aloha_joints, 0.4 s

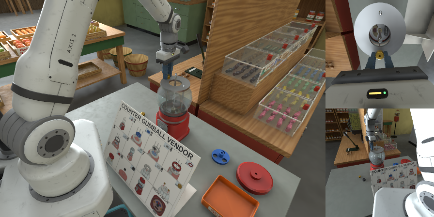R joints -32 30 98 0 52 95, 522 293 332, -1 0 -100, -89 -45 0, 23. Torso joints 599. Base. Camera 191 -361 722, 34 70 -63, 91 -42 2
[-0.561, 0.529, 1.713, 0.008, 0.903, 1.664, 0.21, 0.599, 0.000, 0.000, 0.000]

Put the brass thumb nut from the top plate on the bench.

[-0.560, 0.527, 1.713, 0.005, 0.899, 0.693, 0.00, 0.599, 0.000, 0.000, 0.000]
